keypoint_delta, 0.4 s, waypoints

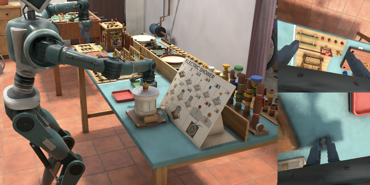R 48 774 1628, 0 100 0, -37 0 93, 15. L -335 538 2042, 0 100 0, -39 0 92, 110. Base. Camera 791, 0 41 91, 100 0 0

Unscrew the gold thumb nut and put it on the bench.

R500501500506501484494501516 L500500500 B500500500
